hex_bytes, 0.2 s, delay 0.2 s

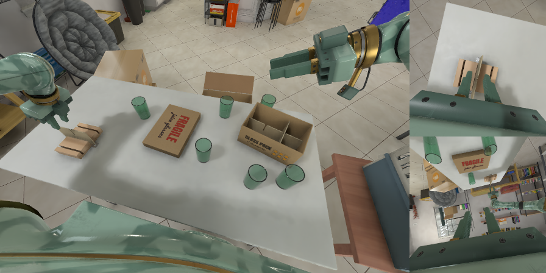R 158 203 322, -88 41 23, -26 0 -97, 30. L -494 415 344, -38 93 2, 24 8 97, 26. Base. Head 15 56. Camera 1330, 0 83 57, 100 0 0

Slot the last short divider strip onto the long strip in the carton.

800800800800800800B977F380880E800800800C2D800800800800800
